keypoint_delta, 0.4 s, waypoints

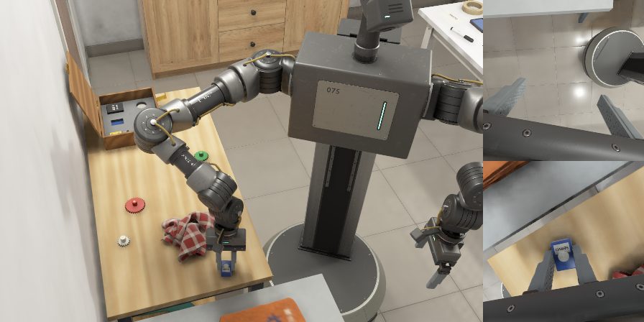R -37 1283 855, -1 97 -25, -100 0 1, 29. L 473 1111 747, -15 99 0, 0 0 100, 110. Base. Camera 2111, 0 71 71, 100 -1 0

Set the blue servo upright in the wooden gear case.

R499466500473501500530501499 L501500500497500500499500500 B500500500
